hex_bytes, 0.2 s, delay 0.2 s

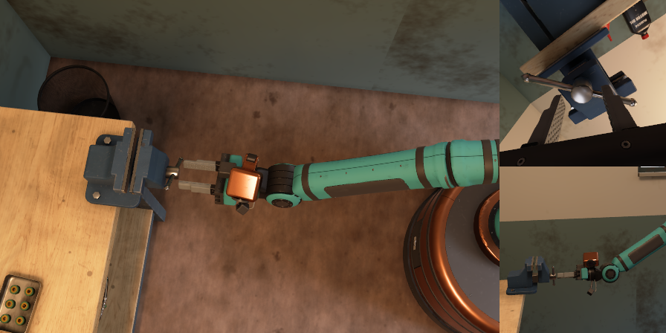R -176 1273 344, -99 0 12, -12 -36 -92, 48. Camera 2220, -2 96 27, 100 3 0

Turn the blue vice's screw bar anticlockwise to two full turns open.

8078068017FD7FDCBB8FE
